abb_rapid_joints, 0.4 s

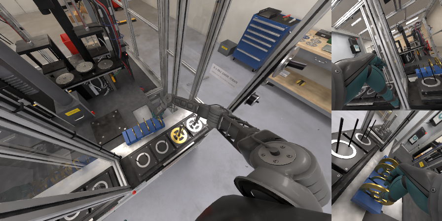R joints 36 37 -46 52 94 -55 -93, 582 -323 165, 15 -4 -99, 25 97 0, 19, tips 15 30 124, 21 65 125, 4 63 125, -12 63 122. L joints 12 58 -115 126 -83 -100 131, 174 183 279, 65 -17 -74, -76 -20 -62, 96, tips 15 12 123, 21 -106 124, 4 -106 125, -13 -107 122. Torso joints 638. Base. Camera 210 -48 987, 38 -37 -85, -70 -72 0
T_ROB_R: MoveAbsJ [35.9,36.5,-45.5,51.6,94.2,-55.1,-93.4], vmax, fine, tool0;
T_ROB_R: g_MoveTo 19.1;
T_ROB_R: Set_thumb [15.0,29.9,124.3];
T_ROB_R: Set_index [20.8,65.4,124.9];
T_ROB_R: Set_middle [4.2,62.6,125.4];
T_ROB_R: Set_ring [-12.4,63.2,121.6];
T_ROB_L: MoveAbsJ [11.8,57.6,-115.4,125.5,-82.6,-100.4,130.6], vmax, fine, tool0;
T_ROB_L: g_MoveTo 96.0;
T_ROB_L: Set_thumb [15.0,12.0,123.1];
T_ROB_L: Set_index [21.1,-105.7,124.2];
T_ROB_L: Set_middle [4.0,-106.2,125.3];
T_ROB_L: Set_ring [-12.6,-106.9,121.5];
Set_torso [638.4];
Set_base [0.0,0.0,0.0];

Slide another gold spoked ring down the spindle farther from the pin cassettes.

T_ROB_R: MoveAbsJ [36.0,35.9,-45.4,50.2,94.2,-54.9,-94.4], vmax, fine, tool0;
T_ROB_R: g_MoveTo 7.6;
T_ROB_R: Set_thumb [15.1,36.2,124.3];
T_ROB_R: Set_index [20.7,60.8,124.9];
T_ROB_R: Set_middle [4.2,54.8,125.4];
T_ROB_R: Set_ring [-12.4,55.3,121.6];
Set_base [0.0,0.1,0.0];
